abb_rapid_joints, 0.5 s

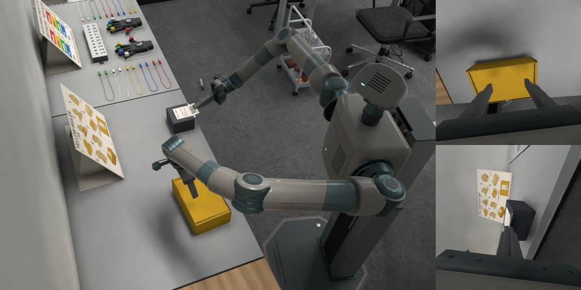R joints 84 83 -131 86 -130 -43 -59, 594 -559 83, 84 50 -20, -20 -6 -98, 0. L joints 99 3 -111 63 120 -79 73, 660 -42 149, -19 -7 -98, 34 -94 0, 90. Torso joints 720. Base. Camera 708 870 1427, -11 -65 -75, -99 12 4
T_ROB_R: MoveAbsJ [83.5,82.9,-131.3,86.1,-129.6,-43.3,-59.2], vmax, fine, tool0;
T_ROB_R: g_MoveTo 0.3;
T_ROB_L: MoveAbsJ [99.3,3.3,-111.0,63.0,119.6,-79.5,73.2], vmax, fine, tool0;
T_ROB_L: g_MoveTo 90.1;
Set_torso [720.2];
Set_base [0.0,0.0,0.0];

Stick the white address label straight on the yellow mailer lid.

T_ROB_R: MoveAbsJ [86.4,88.4,-121.7,92.1,-143.6,-32.7,-45.6], vmax, fine, tool0;
T_ROB_R: g_MoveTo 0.8;
T_ROB_L: MoveAbsJ [99.3,3.4,-111.0,63.1,119.6,-79.4,73.3], vmax, fine, tool0;
